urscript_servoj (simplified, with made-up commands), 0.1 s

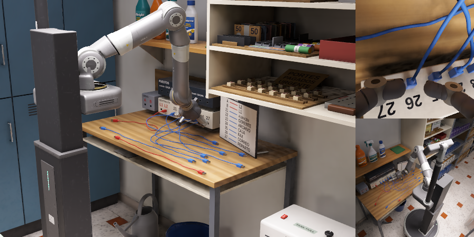R joints 28 57 19 117 -24 -39 -68, 678 11 865, 69 32 -66, -14 94 31, 23, tips 0 -24 158, 30 121 160, 0 22 160, -30 117 164. Torso joints 851. Camera -932 -1673 1544, 63 72 -27, 75 -66 0
servoj([0.4840, 0.9923, 0.3278, 2.0453, -0.4194, -0.6806, -1.1810])
rq_move(217)
set_thumb([0.000, -0.024, 0.158])
set_index([0.030, 0.121, 0.160])
set_middle([0.000, 0.022, 0.160])
set_ring([-0.030, 0.117, 0.164])
set_torso([0.851])

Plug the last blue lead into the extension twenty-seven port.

servoj([0.5020, 0.9255, 0.3296, 2.1460, -0.4196, -0.7196, -1.1874])
set_thumb([0.000, -0.025, 0.158])
set_index([0.030, 0.126, 0.156])
set_ring([-0.030, 0.120, 0.160])
